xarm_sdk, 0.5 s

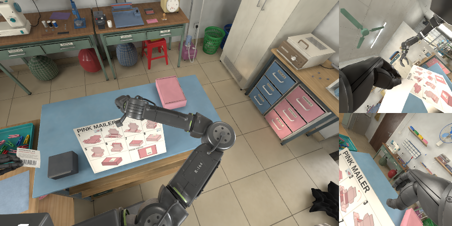R 525 -195 1152, 20 7 -98, 92 33 21, 31, tips 13 18 104, 18 61 105, 4 61 105, -11 62 102, -24 63 92. L 402 204 1160, 20 -71 -67, -19 65 -74, 0, tips 13 -36 104, 19 -45 105, 3 -43 106, -10 -42 102, -23 -41 92. Base. Camera 81 -221 1777, 49 -23 -84, -35 -93 6
right.set_servo_cartesian([525.1, -195.4, 1152.3, 168.0, 0.3, 109.9])
right.set_gripper_position(324)
right.move_thumb(12.7, 17.6, 104.5)
right.move_index(17.7, 61.0, 105.5)
right.move_middle(3.6, 60.8, 105.4)
right.move_ring(-10.7, 61.6, 102.4)
right.move_little(-23.5, 63.2, 91.6)
left.set_servo_cartesian([402.4, 203.9, 1160.4, -132.3, -0.2, -163.8])
left.set_gripper_position(0)
left.move_thumb(13.2, -36.0, 104.1)
left.move_index(18.6, -44.8, 105.0)
left.move_middle(3.4, -43.1, 105.8)
left.move_ring(-10.1, -42.1, 101.7)
left.move_little(-23.1, -40.5, 91.8)
base.move(0.0, 0.0, 0.0)

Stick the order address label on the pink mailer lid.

right.set_servo_cartesian([524.4, -197.4, 1152.3, 167.9, 0.1, 109.8])
right.set_gripper_position(326)
right.move_thumb(12.8, 17.2, 104.7)
right.move_index(17.7, 61.0, 105.8)
right.move_middle(3.7, 60.9, 105.7)
right.move_ring(-10.8, 61.5, 102.4)
right.move_little(-23.5, 63.0, 91.6)
left.set_servo_cartesian([401.7, 201.8, 1161.0, -132.4, -0.1, -163.8])
left.move_thumb(13.4, -49.8, 98.6)
left.move_index(17.3, -35.7, 101.0)
left.move_middle(4.3, -37.3, 102.8)
left.move_ring(-9.8, -40.8, 100.6)
left.move_little(-23.2, -40.5, 91.8)
base.move(-3.5, -63.5, -0.1)
